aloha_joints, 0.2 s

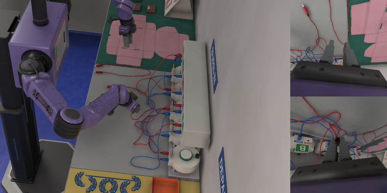R joints 90 55 70 121 -105 -48 44, 487 -94 933, 39 42 -82, -73 68 1, 11. L joints 167 55 1 131 90 60 -173, 406 311 999, 13 -4 -99, 31 95 0, 27. Torso joints 799. Base. Camera 500 -1442 2329, 1 72 -70, 99 7 9
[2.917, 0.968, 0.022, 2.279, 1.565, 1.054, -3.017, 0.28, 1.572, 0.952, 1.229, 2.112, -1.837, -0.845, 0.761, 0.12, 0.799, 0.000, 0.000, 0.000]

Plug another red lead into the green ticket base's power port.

[2.911, 0.969, 0.023, 2.276, 1.562, 1.050, -3.016, 0.28, 1.556, 0.848, 1.273, 1.990, -1.974, -1.090, 1.382, 0.00, 0.801, 0.000, 0.000, 0.000]
